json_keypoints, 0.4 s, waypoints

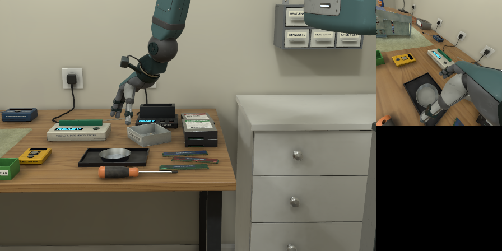R 555 -359 132, 29 19 -94, 43 -90 -5, 96, tips 15 -12 123, 22 106 124, 4 106 126. Camera 378 842 444, -1 -96 -27, -100 1 0
{"arm": {"points": [520.3, -381.2, 244.5, 529.5, -306.8, 134.4, 579.7, -411.2, 129.1], "thumb": [14.8, -12.4, 122.9], "index": [21.5, 106.0, 124.0], "middle": [4.2, 106.3, 125.5]}}

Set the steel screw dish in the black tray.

{"done": true}
